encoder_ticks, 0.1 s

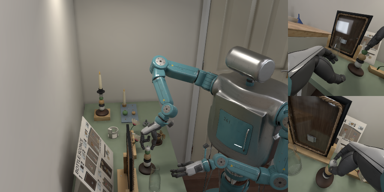R joints 124 46 -136 125 42 -65 141, 520 -234 148, 22 25 -94, 78 -63 1, 15, tips 15 27 125, 15 68 126, 6 44 65. L joints 13 9 -51 108 -24 -38 100, 445 -91 66, 29 -82 -49, -96 -26 -12, 54, tips 15 -12 124, 21 -81 125, 4 -81 125. Torso joints 278. Base. Camera 1236 632 1068, -54 -69 -48, -79 61 2
3459,2570,497,3466,2530,1312,3650,15,15,27,125,15,68,126,6,44,65,2199,2152,1473,3276,1777,1612,3185,54,15,-12,124,21,-81,125,4,-81,125,278,0,0,2048

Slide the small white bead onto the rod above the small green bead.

3458,2610,541,3483,2552,1285,3600,20,15,22,125,15,73,126,6,44,66,2197,2152,1473,3271,1775,1616,3187,54,15,-12,124,21,-81,125,4,-81,125,280,0,0,2048
